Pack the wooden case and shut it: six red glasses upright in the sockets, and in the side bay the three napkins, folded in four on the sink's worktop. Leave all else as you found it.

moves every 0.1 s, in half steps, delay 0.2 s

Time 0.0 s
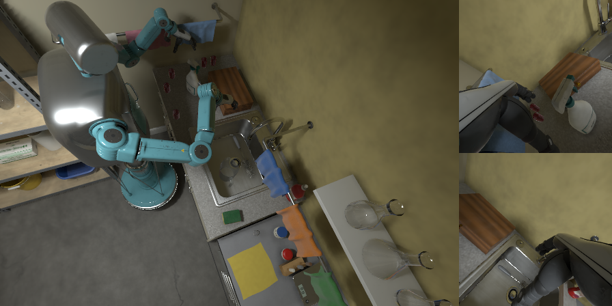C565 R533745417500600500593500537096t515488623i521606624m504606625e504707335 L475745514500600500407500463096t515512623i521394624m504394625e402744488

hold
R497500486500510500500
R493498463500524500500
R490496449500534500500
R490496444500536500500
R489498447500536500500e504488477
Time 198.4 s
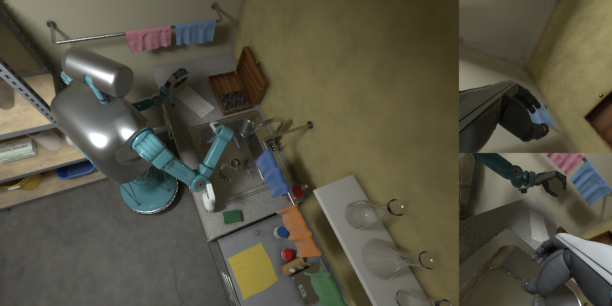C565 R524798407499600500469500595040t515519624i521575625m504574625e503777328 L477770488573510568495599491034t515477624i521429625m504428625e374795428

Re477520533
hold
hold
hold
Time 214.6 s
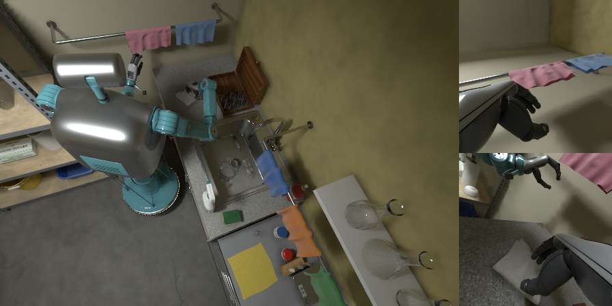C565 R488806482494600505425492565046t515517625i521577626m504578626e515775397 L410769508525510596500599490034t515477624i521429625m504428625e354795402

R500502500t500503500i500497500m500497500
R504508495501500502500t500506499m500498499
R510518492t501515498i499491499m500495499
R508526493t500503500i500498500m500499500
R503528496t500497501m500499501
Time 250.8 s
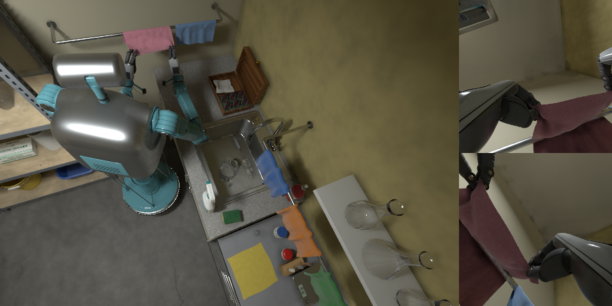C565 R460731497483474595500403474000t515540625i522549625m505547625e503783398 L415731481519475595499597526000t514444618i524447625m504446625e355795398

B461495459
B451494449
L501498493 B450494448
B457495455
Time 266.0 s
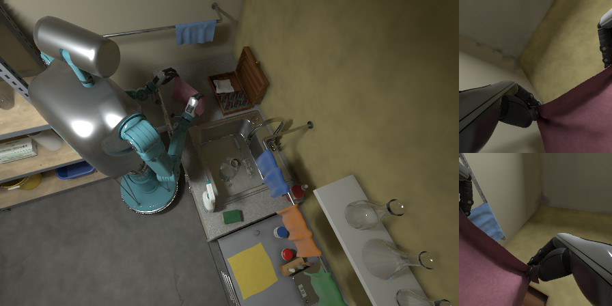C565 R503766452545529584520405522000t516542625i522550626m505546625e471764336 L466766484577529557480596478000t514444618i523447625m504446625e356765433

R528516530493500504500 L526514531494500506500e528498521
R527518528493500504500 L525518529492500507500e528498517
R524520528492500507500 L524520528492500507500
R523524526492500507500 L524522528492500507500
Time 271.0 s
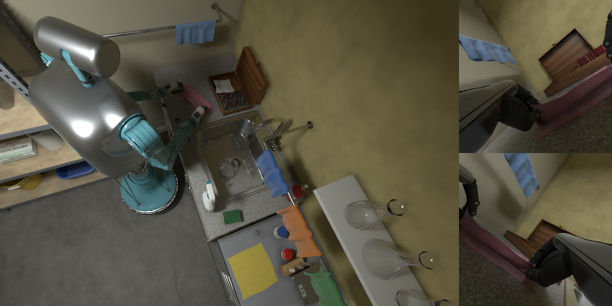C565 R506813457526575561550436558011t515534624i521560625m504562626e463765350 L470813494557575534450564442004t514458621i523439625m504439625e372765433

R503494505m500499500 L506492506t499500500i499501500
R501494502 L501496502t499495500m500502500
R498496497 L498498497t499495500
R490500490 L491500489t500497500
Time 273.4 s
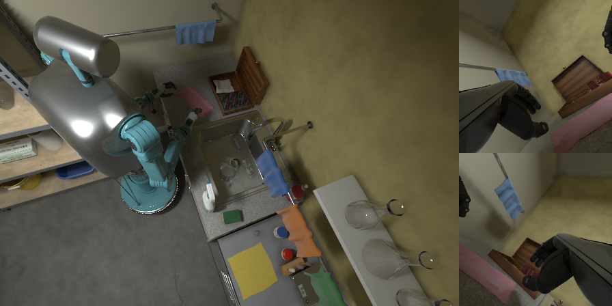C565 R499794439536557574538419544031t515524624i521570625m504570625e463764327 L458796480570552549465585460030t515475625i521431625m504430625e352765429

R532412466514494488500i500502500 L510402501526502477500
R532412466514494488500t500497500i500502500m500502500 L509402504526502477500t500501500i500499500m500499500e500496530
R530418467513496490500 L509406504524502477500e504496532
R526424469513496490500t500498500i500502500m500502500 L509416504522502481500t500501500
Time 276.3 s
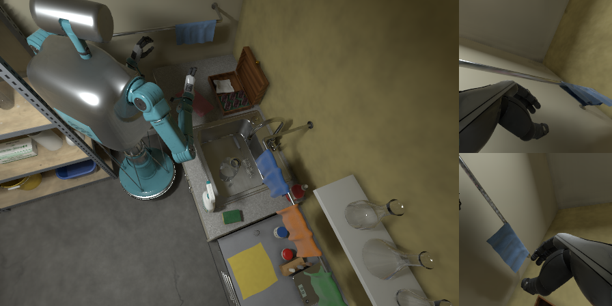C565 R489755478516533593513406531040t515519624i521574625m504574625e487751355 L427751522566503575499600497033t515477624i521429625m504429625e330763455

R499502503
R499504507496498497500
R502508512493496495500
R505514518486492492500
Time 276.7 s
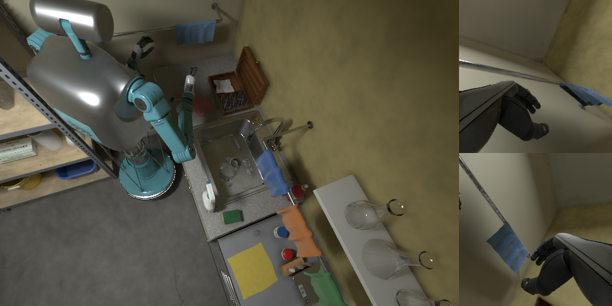C565 R489755479516533593513406531040t515519624i521574625m504574625e487751356 L427751522566503575499600497033t515477624i521429625m504429625e330763456

R505520522483490489500e505504513
R508524527479488487500
R511528528474488487500
R516530528471486484500
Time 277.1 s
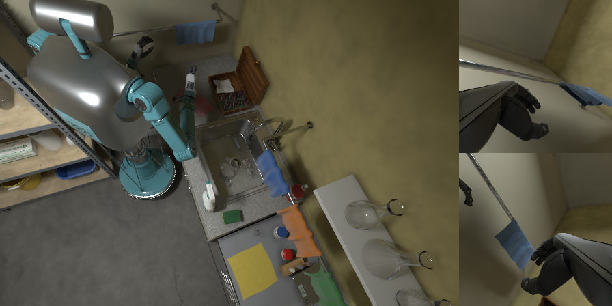C565 R490758482513540591506408540040t515519624i521574625m504575626e488752358 L427751522566503575499600497033t515477624i521429625m504429625e330763456

R517534527468482483500
R520534523465480483500
R524534519463480482500
R526534511461480483500e513502536
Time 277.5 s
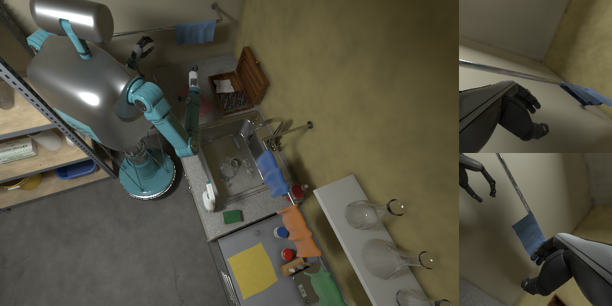C565 R492765488509557582491419557040t515519624i521574625m504575626e491753363 L427751522566503575499600497033t515477624i521429625m504429625e330763456

R530530501461478483500e511500537
R530526492460476486500e512500539
R531520485461476487500e515496540
R531516478459476488500e517494539
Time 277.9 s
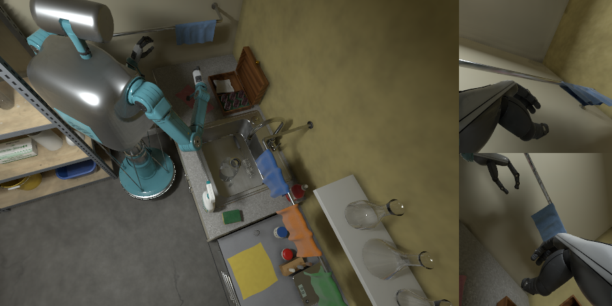C565 R498773490507576564471440574040t515519624i521575625m504575626e493753371 L427751522566503575499600497033t515477624i521429625m504429625e330763456

R529508470460474490500e518492540
R525502463462474494500e517492539
R523496460466474496500e515492535
R521490456469474497500e514490533
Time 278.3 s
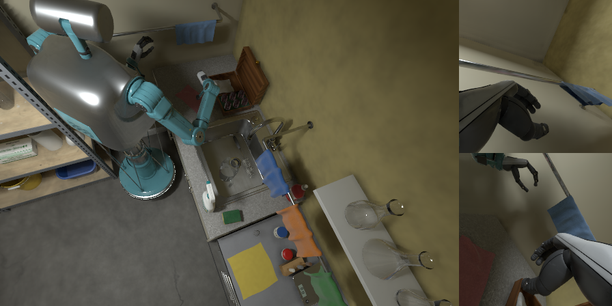C565 R504777484504591541453465581040t515519624i521575625m504575626e497752379 L427751522566503575499600497033t515477624i521429625m504429625e330763456

R519486455472476499500e515490531
R515484457473478501500e513490527
R513482458476480502500e512490525
R511482462480482502500e508490523
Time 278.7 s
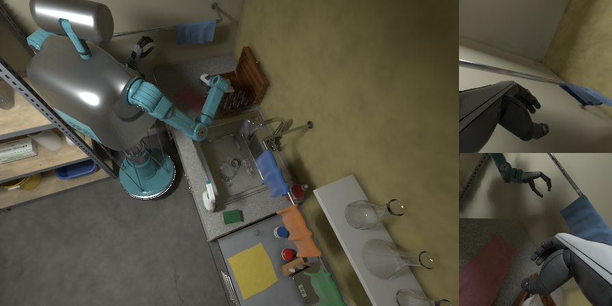C565 R509775475501598521437484576040t515519624i521575625m504575626e500750386 L427751522566503575499600497033t515477624i521429625m504429625e330763456

R508484468484484500500e508492518
R507488476487488501500e506494515
R506490483491492500500e506494510
R503494489e503496505
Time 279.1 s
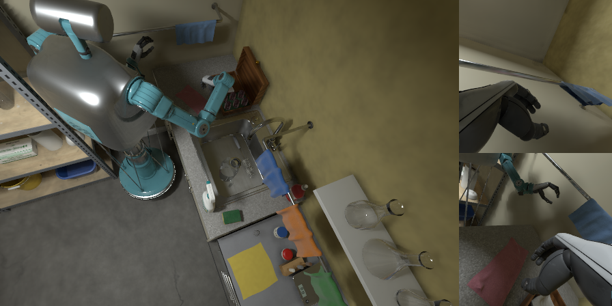C565 R511771466498600507427494569040t515519624i521575625m504575626e502748390 L427751522566503575499600497033t515477624i521429625m504429625e330763456

R500498496498498501500
hold
hold
hold
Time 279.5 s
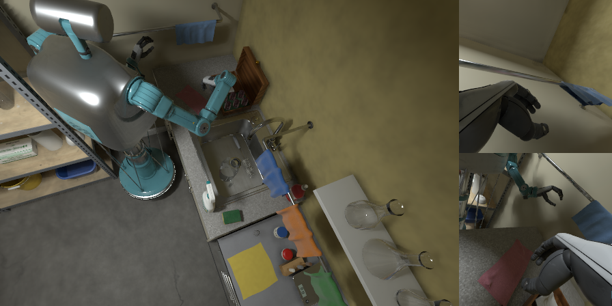C565 R512770463497600503425496566040t515519624i521575625m504575626e502747391 L427751522566503575499600497033t515477624i521429625m504429625e330763456

R500504500 L500504500
R500514500e511506491 L500514500e506518485
R500530500e518516488 L500530500e511538475
R502544499e519528485 L500544500e511548475
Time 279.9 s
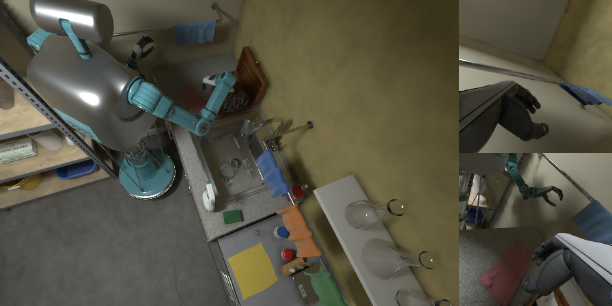C565 R512771463497600503425496566040t515519624i521575625m504575626e502747391 L427752522566503575499600497033t515477624i521429625m504429625e330763456

R501552502e516532487 L501552502e513548482
R500552500e512534489 L500552500e510548485
R500546500e510536492 L500546500e508546489
R500540500e510536494 L500540500e506544490
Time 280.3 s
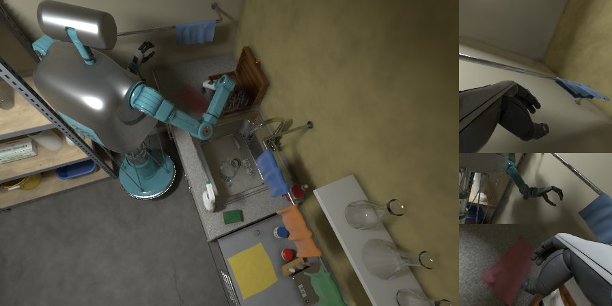C565 R512780463497600502425497566040t515519624i521575625m504575626e506752388 L427762522566503575499600497033t515477624i521429625m504429625e333772451

R500542500e510534494 L500542500e506544490
R500540500e510534494 L500540500e504544491
R500542500e510534494 L500542500e504544491
R500542500e510534494 L500542500e506544490
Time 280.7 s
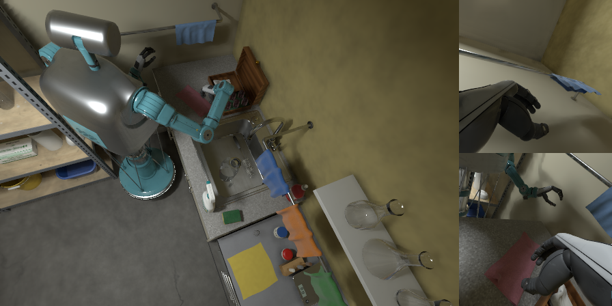C565 R512790464497600502425496566040t515519624i521575625m504575626e508760387 L427771522566503575499600497033t515477624i521429625m504429625e334782449

R500540500e512532493 L500538500e507544487
R500528500e517528493 L500526500e506544485
R500512500e515512494 L500512500e507528487
Le505510493
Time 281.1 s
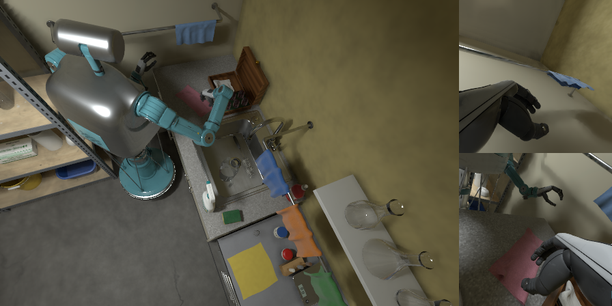C565 R512798463497600502425497566040t515519624i521575625m504575626e510767385 L427779522566503575499600497033t515477624i521429625m504429625e336791447

hold
R499502498
hold
R500502500 L500502500
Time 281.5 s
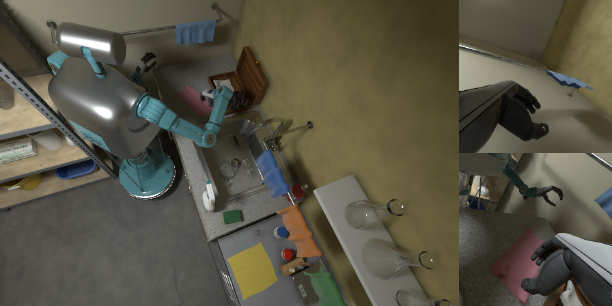C565 R512799463497600502425496566040t515519624i521575625m504575626e512769384 L427779522566503575499600497033t515477624i521429625m504429625e336795445

R500512500
R500528500501500502500
R501542497501502502500
R501552497501502502500
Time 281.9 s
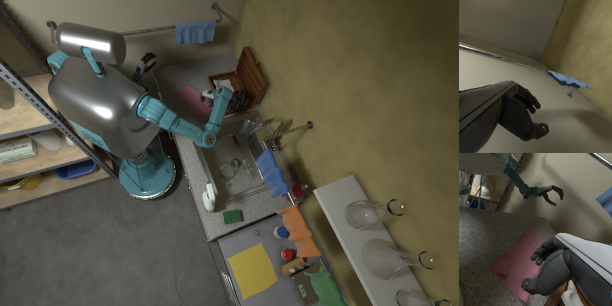C565 R512800463497600503425496566040t515519624i521575625m504575626e512769384 L427780522566503575499600497033t515477624i521429625m504429625e336795445

R502552499501502502500
R502546499
R500534500
R500524500
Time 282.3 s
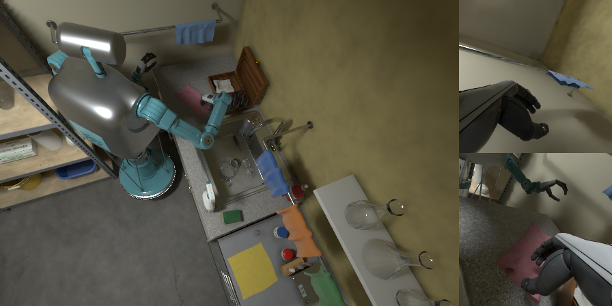C565 R512811463495600503426494567040t515519624i521575625m504575626e509772383 L427780522566503575499600497033t515477624i521429625m504429625e336795445

R500516500
R500512500
R500510500
R500506500t500502500i500498500m500498500
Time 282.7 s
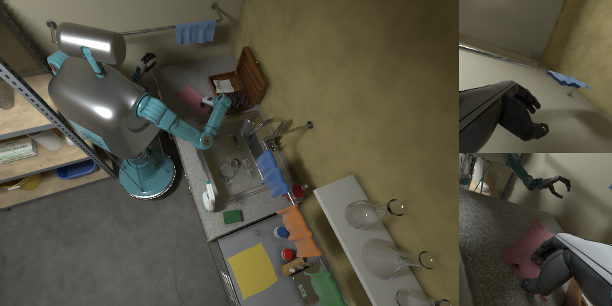C565 R512815463496600503426494567040t515519624i521575625m504575626e507773383 L427780522566503575499600497033t515477624i521429625m504429625e336795445

Rt500505499i500496499m500498499
R500506500t501515497i500490498m500495498
Rt502523495i499486497m500493498
R498506501500500500500t503528492i499484496m500491498
Rt502519494i499488497m500492499
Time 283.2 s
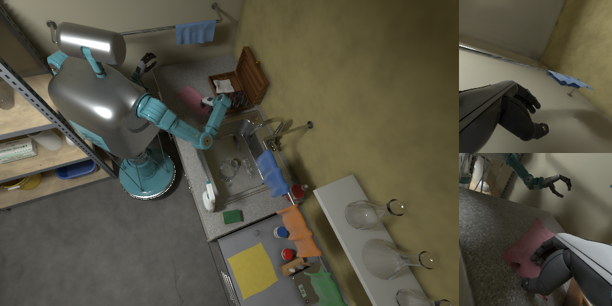C565 R512816463496600503426495567034t515522623i521570625m504572625e507773383 L427780522566503575499600497033t515477624i521429625m504429625e336795445

R500500500499500498500t502516494i500488496m500491498
Ri500490497m500492498
Rt501510497
Ri500489497m500496500
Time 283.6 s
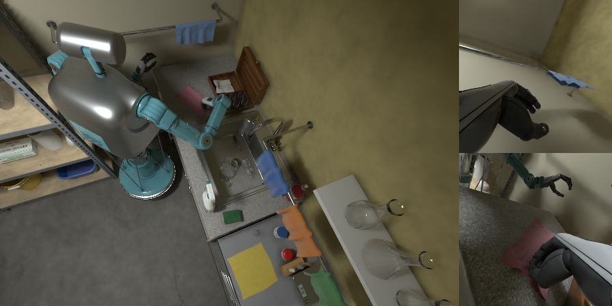C565 R512817463496600503426495567000t517546618i520557622m504562623e507774383 L427780522566503575499600497033t515477624i521429625m504429625e336795445

R500500500499500498500m500497500
Ri499488496m500497500
Rt500510496i499488496m500497500
Rt501513494i499487495m500497500
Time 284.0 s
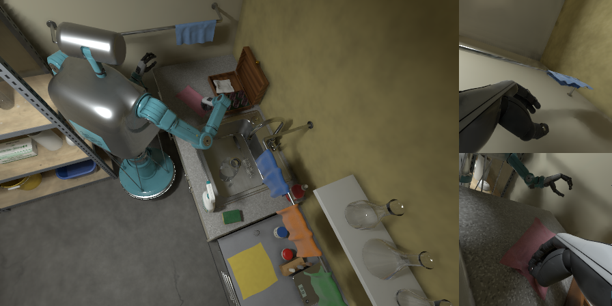C565 R512816463497600502426496567000t518547619i521556623m504556622e507773383 L427780522566503575499600497033t515477624i521429625m504429625e336795445

R500502500499500498500t501515493i499485494m500496499
Rt502517492i499484493m501496499
R500502500497500499500t502518491
Ri499483493m500497499
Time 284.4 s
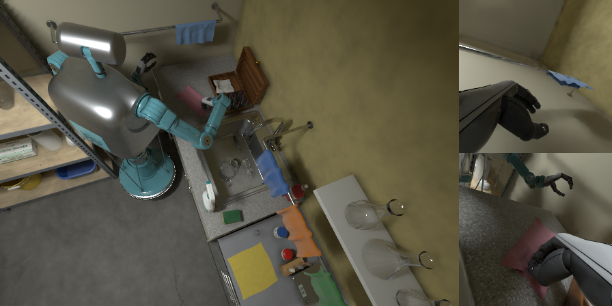C565 R512816463498600502426497567000t517547620i521555623m504552622e507773383 L427780522566503575499600497033t515477624i521429625m504429625e336795445

Rt502518491m500497499
Ri498483493m500496499
Ri499482492
Rt503517492m500495499
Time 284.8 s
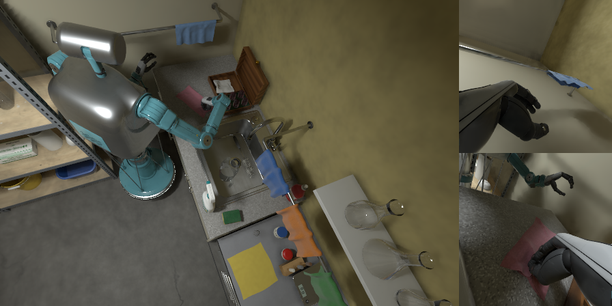C565 R512816463498600501426498567000t516549619i520555624m504552622e508773384 L427780522566503575499600497033t515477624i521429625m504429625e336795445

Rt503516492i494488494m500494498
Rt503510495i496494497
hold
Rt503509495m501496498
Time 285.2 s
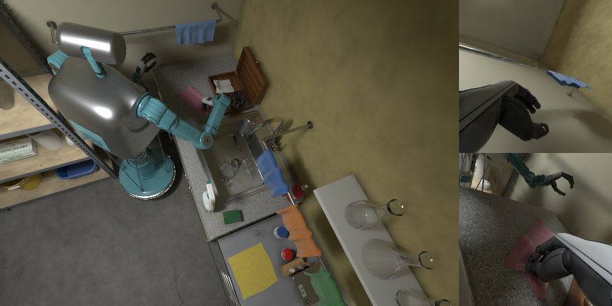C565 R512816463498600501426498567000t516557616i524544620m504549622e508773384 L427780522566503575499600497033t515477624i521429625m504429625e336795445

Rt503509495i497492496
Ri497491496
hold
Ri496493497
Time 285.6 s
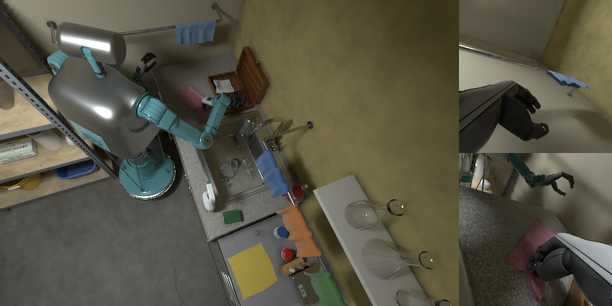C565 R512816463498600501426498567000t515558616i523545621m505548622e508773384 L427780522566503575499600497033t515477624i521429625m504429625e336795445

Ri497490495
Rt504509495
hold
hold
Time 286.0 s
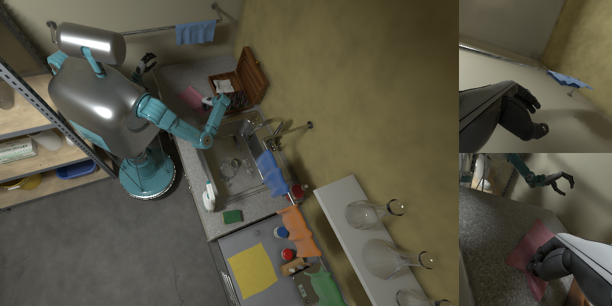C565 R512816463498600501426498567000t515558616i522545622m505548621e507773384 L427780522566503575499600497033t515477624i521429625m504429625e336795445

Rt502502499i497496497m500502500
R500498500503500501500t500482506i498512502m499513503
R500494500t500465508i499524504m499525504
R499492498t501463509i501524504m499523504
R499492498501500502500t501461510i501525505
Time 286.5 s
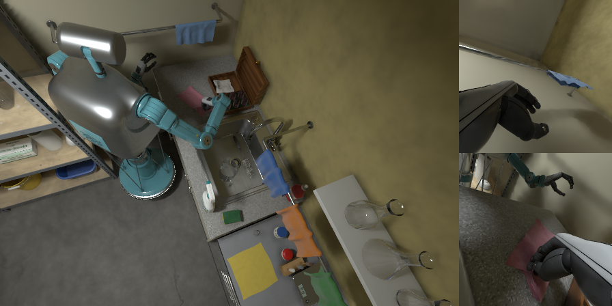C565 R512816463498600502426497567000t514558615i521547621m504551621e507773384 L427780522566503575499600497033t515477624i521429625m504429625e336795445

R502494499504500503500i501525505m500514502
R502494499t501486501i499510501
R500494500
R502492499501500502500
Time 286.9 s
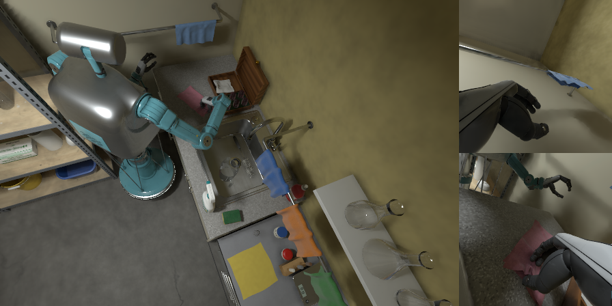C565 R512815463497600504426495567035t515522625i522572625m504573625e508773383 L427780522566503575499600497033t515477624i521429625m504429625e336795445

R503490498502500503500
R506488494
R506488494
R506490494
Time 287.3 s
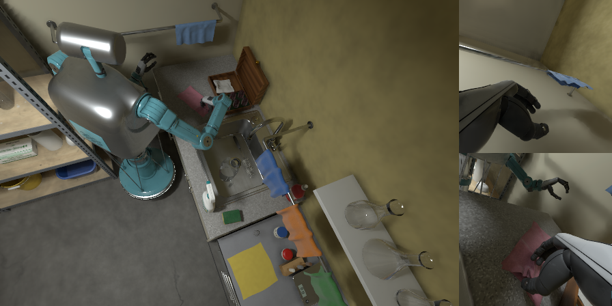C565 R512813463495600505426493567040t515519624i521574626m504574625e508773382 L427780522566503575499600497033t515477624i521429625m504429625e336795445

R506490494
R506492494
R505494497
R503498498
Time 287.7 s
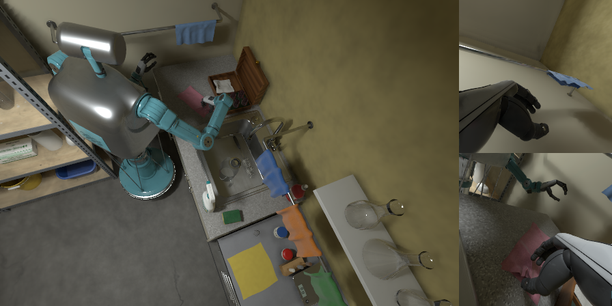C565 R514810461495600505426493567040t515519624i521574626m504574625e509772381 L427780522566503575499600497033t515477624i521429625m504429625e336795445

hold
hold
R497504504t500502500i500498500m501499500
R496510505t500503500m501500500
R496516505501500502500t500509499i500494499m500498500
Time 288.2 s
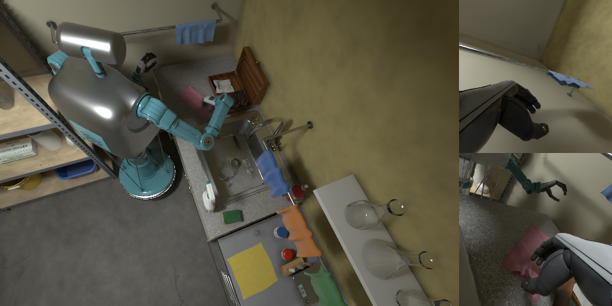C565 R514810461495600505426493567040t515519624i521574626m504574625e509771381 L427780522566503575499600497033t515477624i521429625m504429625e336795445

R498518501t500501500i500499500m500500501
R500518500t500507499i500494499m500497500
R500516500t500497500i500502500m500499500
R500514500t500497501
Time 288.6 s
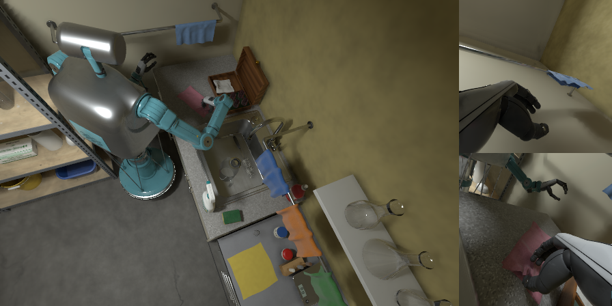C565 R514813462495600505426493567032t515525624i521570625m504573625e508772382 L427780522566503575499600497033t515477624i521429625m504429625e336795445

R500510500
R500508500
R500508500t500499500
hold
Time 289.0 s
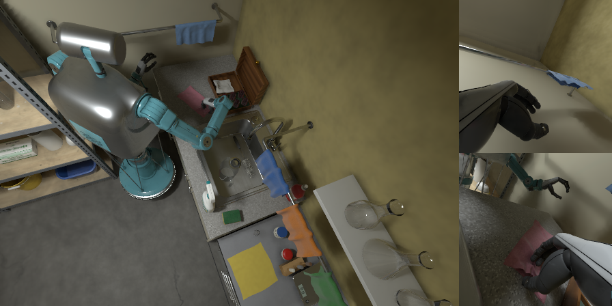C565 R514816462494600505426492567034t515523624i521572625m504572625e508773382 L427780522566503575499600497033t515477624i521429625m504429625e336795445

Rt500501500i500498500m500498500
Rt500503500i500499500m500499500
R498506501t500508499i500496500m500498500
R498506501501500502500t501514497i499492499m500496499
R497508502502500503500t501515497
Rt501515496i500491498m500494499
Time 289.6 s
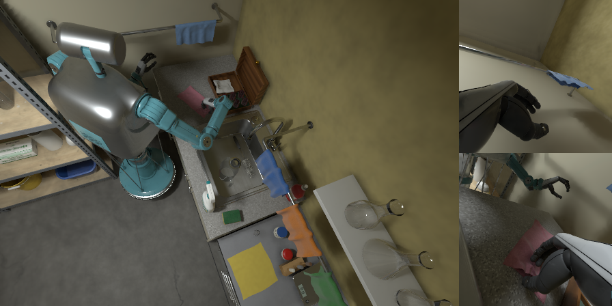C565 R514816462495600505426493567032t516523624i521570625m504571625e508773382 L427780522566503575499600497033t515477624i521429625m504429625e336795445

R498502501502500503500t501512497i500492498m500494499
Rt500509497i500493498
R500500500504500503500t500507498i500495498m500496499
Rt500506499i500495499m500496500
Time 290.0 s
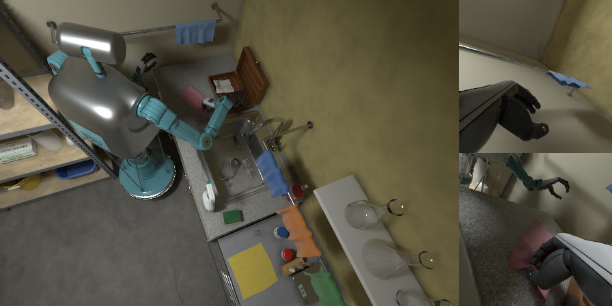C565 R513817462493600506426491567007t517540620i521560623m504565624e507773382 L427780522566503575499600497033t515477624i521429625m504429625e336795445

R498500501502500503500
R498502501502500503500t501505499i500494499m500497500
R500502500504500503500t501507498i499492498m500496499
R500502500505500504500
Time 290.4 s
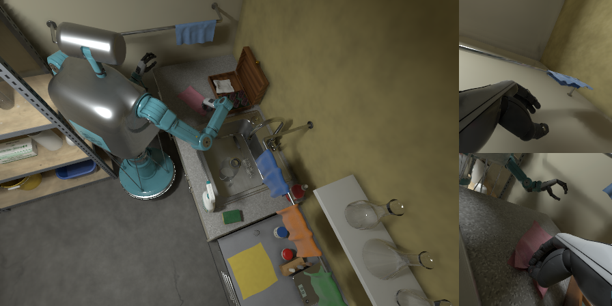C565 R513816462491599508426488567000t516544620i521559623m504560624e507774382 L427780522566503575499600497033t515477624i521429625m504429625e336795445

Ri499491497
R498502501502500503500t501508497m500497500
hold
R498502501t501509497i500490497
